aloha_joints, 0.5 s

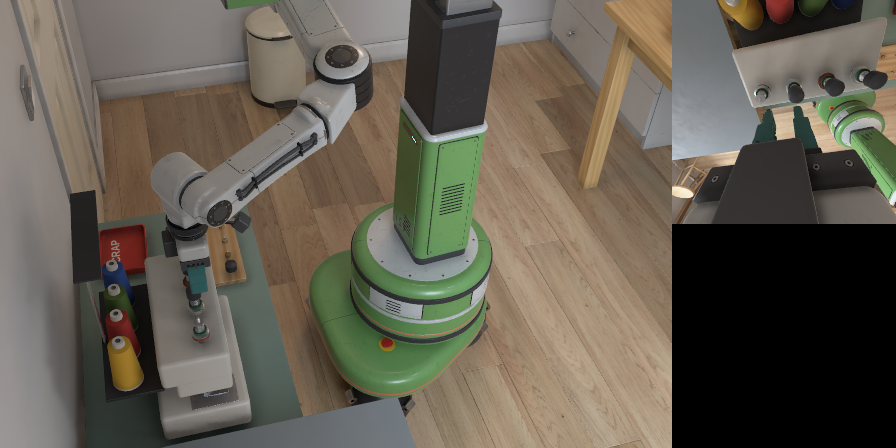R joints -100 83 99 75 -86 -80 29, 609 474 1063, 0 -1 -100, -8 -100 1, 28. Torso joints 595. Base. Camera 709 1486 2128, -24 -69 -69, -94 33 0
[-1.743, 1.456, 1.724, 1.309, -1.503, -1.399, 0.502, 0.30, 0.595, 0.000, 0.000, 0.000]

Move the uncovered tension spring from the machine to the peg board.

[-1.654, 1.410, 1.722, 1.078, -1.496, -1.364, 0.638, 0.30, 0.594, 0.000, 0.000, 0.000]
